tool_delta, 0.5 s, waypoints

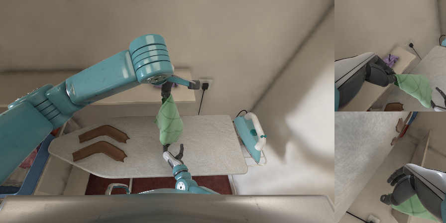R 44 709 303, 35 27 90, -93 0 36, 41, tips 15 19 124, 21 75 126, 4 75 126. L -3 360 333, 0 100 0, -10 0 -99, 0, tips 18 -41 124, 22 -50 125, 6 -41 122. Base. Head 0 54. Camera 1698, 0 81 58, 100 0 0

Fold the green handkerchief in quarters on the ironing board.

R476500500500500500501t500500500i500500500 L500500500500500500501t502471485i497523488m499504497 B500500500
